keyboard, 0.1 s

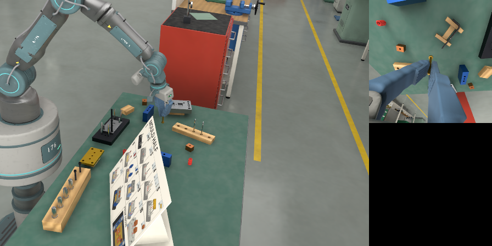R -10 776 1294, 18 96 19, -74 1 67, 4. Base. Camera 924, 6 53 84, 99 -11 0

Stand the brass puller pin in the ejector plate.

> a28 w4 q3 x4
